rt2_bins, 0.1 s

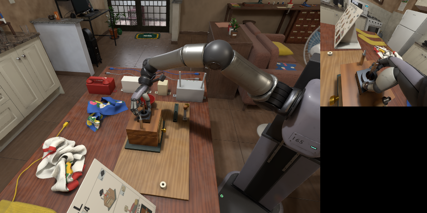R 385 -531 1018, 9 44 -89, 97 -24 -2, 35, tips 12 14 105, 20 62 106, 5 63 105, -9 36 46. Base. Camera 713 -104 1501, -54 -54 -65, -70 72 -1

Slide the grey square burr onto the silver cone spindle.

0 128 128 127 124 129 128 188 128 128 128 128 128 128 128 128 128 128 128 128 128 128 128
